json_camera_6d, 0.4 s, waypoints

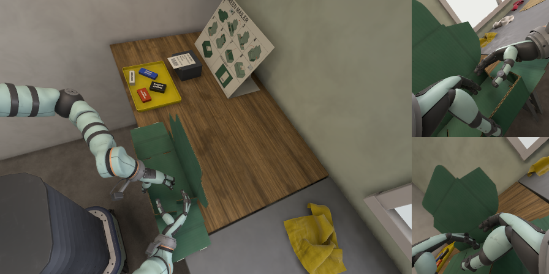R -112 194 685, -38 -83 42, 91 -24 34, 68, tips 13 -1 105, 18 79 105, 3 82 105. L -160 173 715, -6 61 79, -98 11 -17, 76, tips 13 6 104, 18 -83 105, 3 -83 105. Base. Camera 1557, 14 -51 -85
{"right": {"position": [-0.112, 0.194, 0.685], "rotation": [0.185, -0.508, -0.841, 0.907, -0.241, 0.345], "gripper": 0.068, "thumb": [0.013, -0.001, 0.105], "index": [0.018, 0.079, 0.105], "middle": [0.003, 0.082, 0.105]}, "left": {"position": [-0.160, 0.173, 0.715], "rotation": [0.193, 0.780, -0.595, -0.979, 0.114, -0.168], "gripper": 0.076, "thumb": [0.013, 0.006, 0.104], "index": [0.018, -0.083, 0.105], "middle": [0.003, -0.083, 0.105]}, "base": [0.000, 0.000, 0.000]}

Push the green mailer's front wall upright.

{"right": {"position": [-0.115, 0.202, 0.696], "rotation": [0.070, -0.471, -0.879, 0.923, -0.304, 0.237], "gripper": 0.069, "thumb": [0.013, -0.001, 0.105], "index": [0.018, 0.079, 0.106], "middle": [-0.003, 0.082, 0.105]}, "left": {"position": [-0.158, 0.173, 0.716], "rotation": [0.192, 0.780, -0.596, -0.979, 0.114, -0.166], "gripper": 0.075, "thumb": [0.013, 0.004, 0.105], "index": [0.017, -0.084, 0.105], "middle": [0.003, -0.083, 0.105]}, "base": [0.000, 0.000, 0.000]}
